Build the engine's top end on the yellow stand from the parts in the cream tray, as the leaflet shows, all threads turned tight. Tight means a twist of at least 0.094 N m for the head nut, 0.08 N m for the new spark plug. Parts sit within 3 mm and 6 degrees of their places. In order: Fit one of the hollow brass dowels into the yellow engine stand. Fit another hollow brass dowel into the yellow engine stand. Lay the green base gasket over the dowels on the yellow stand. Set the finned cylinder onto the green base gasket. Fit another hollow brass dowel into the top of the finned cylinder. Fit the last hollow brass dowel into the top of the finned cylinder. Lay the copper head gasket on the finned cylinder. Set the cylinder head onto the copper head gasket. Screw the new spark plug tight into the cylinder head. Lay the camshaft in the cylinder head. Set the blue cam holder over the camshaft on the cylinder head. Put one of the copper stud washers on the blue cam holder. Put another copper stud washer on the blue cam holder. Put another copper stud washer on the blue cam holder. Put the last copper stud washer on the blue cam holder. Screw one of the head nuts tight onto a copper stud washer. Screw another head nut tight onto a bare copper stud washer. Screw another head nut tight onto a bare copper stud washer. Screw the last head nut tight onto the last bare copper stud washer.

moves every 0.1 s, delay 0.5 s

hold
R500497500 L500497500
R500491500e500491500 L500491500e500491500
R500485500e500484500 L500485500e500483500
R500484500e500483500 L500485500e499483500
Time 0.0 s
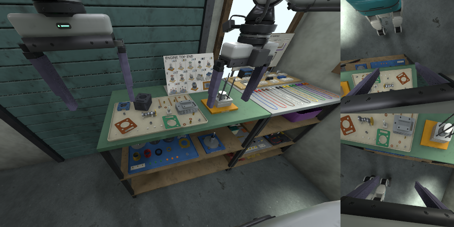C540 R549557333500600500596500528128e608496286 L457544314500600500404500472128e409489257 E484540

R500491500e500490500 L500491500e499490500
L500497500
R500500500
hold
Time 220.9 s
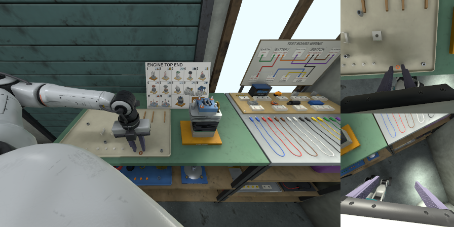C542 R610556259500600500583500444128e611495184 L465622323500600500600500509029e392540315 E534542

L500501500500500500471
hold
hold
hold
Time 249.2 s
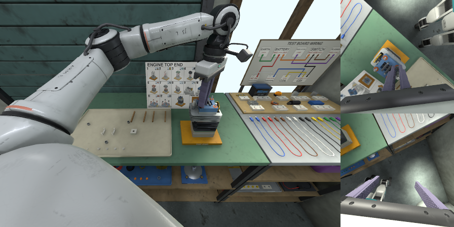C542 R610556259500600500583500444128e611495184 L533573345500600500427500432012e461521335 E534542

L500500500500553500500
L500500500500553500500
L500500500500553500500
L500500500500549500500
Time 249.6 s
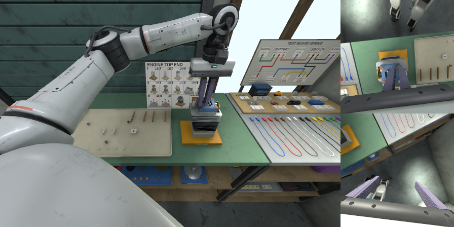C542 R610556259500600500583500444128e611495184 L533573346500600499400500506012e460522335 E534542

L500500500500530500500
L500500500500511500500
hold
hold
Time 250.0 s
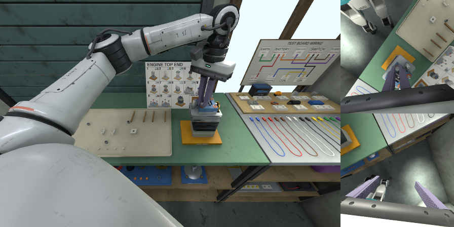C542 R610556259500600500583500444128e611495184 L533573345500600499435500576012e461523336 E534542

L500500500500499500510
L500500500500495500507
L500500500500477500500
L500500500500457500500
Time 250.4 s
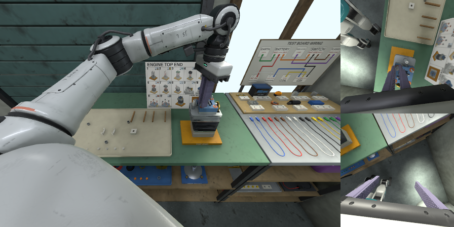C542 R610556259500600500583500444128e611495184 L533573345500600500468500595012e461524336 E534542

L500500500500449500500
L500500500500448500500
L500500500500447500500e498494499
L500500500500447500500
L500499500500447500500
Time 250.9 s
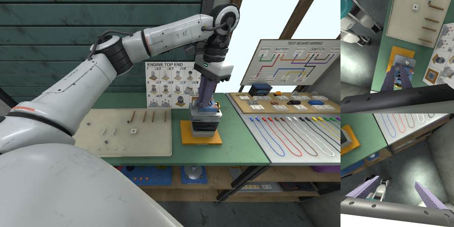C542 R610556259500600500583500444128e611495184 L533573345500600500460500592018e461524336 E534542

L500500500500447500500
L500500500500447500500
L500500500500448500500
L500500500500448500500
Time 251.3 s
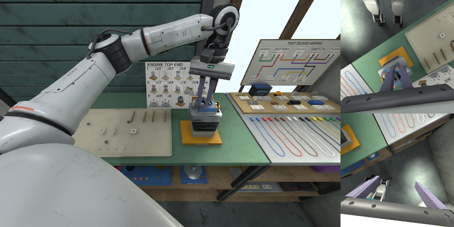C542 R610556259500600500583500444128e611495184 L533573345500600500404500529019e461523335 E534542

L500500500500447500500
L500500500500447500500e500494499
L500500500500447500500
L500500499500447500500
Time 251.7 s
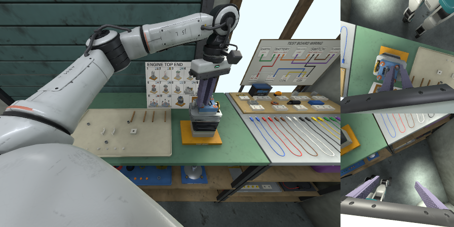C542 R610556259500600500583500444128e611495184 L533573345500600500413500451019e460521335 E534542

L500500499500447500500
L500500500500448500500
L500500500500448500500e499493498
L500500500500447500500
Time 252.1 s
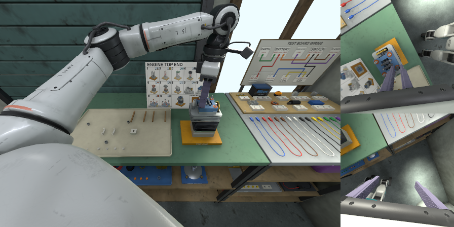C542 R610556259500600500583500444128e611495184 L533573346500600500474500403019e460520335 E534542

L500499500500447500500
L500500500500447500500
L500500500500447500500
L500500500500448500500
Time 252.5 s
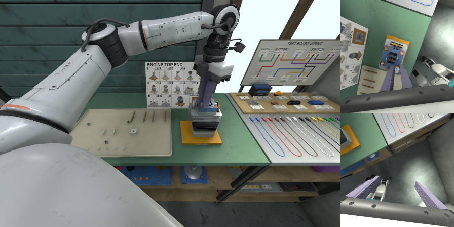C542 R610556259500600500583500444128e611495184 L533573345500600500543500410019e460518335 E534542

L500500500500448501500
L500500500500447501500e501492497
L501500500500451500481
L500500500500469500500
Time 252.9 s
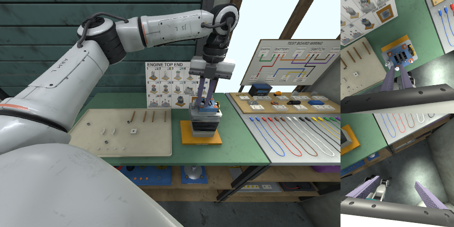C542 R610556259500600500583500444128e611495184 L533573345500600500598500478019e459515334 E534542

L499500500500488500500
L500500500500498500500
L500500500500505500500
L500500500500524500500
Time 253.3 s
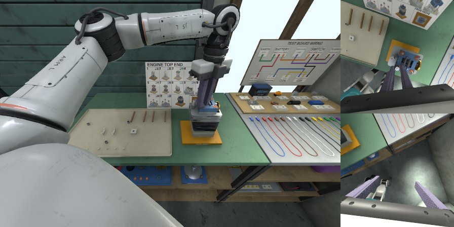C542 R610556259500600500583500444128e611495184 L533573345500600500584500555019e460513333 E534542

L500500500500543500500
L500500500500551500500
L500500500500552500500
L500500500500552500500
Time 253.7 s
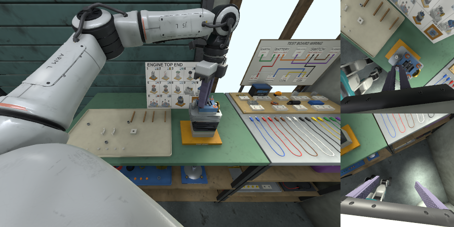C542 R610556259500600500583500444128e611495184 L533573345500600500565500576013e460512333 E534542

L500500501499553499500
L500500501499553499500e500503501
L500500500500553500500
L501500500501553500500
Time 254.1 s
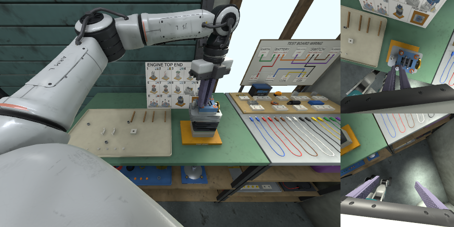C542 R610556259500600500583500444128e611495184 L533573345500600500595500531012e460514333 E534542

L501500500500553499500
L501500500500552499500
L501500500500552499500
L501500500500553500500
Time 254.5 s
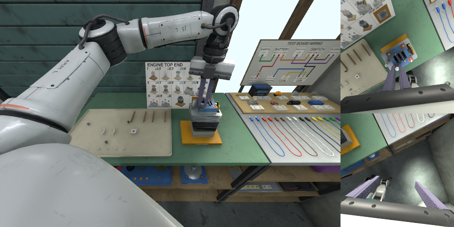C542 R610556259500600500583500444128e611495184 L533573345500600499589500454012e460516334 E534542

L501500500500553500500
L501500500499553499500
L501500500499553499500e501502501
L501500500500553500500
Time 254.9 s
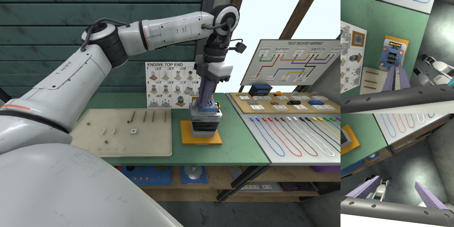C542 R610556259500600500583500444128e611495184 L533573345500600500528500404012e460518335 E534542

L501500499500553500500
L501500499500553500500
L500499499500553500500
L500499499500553500500
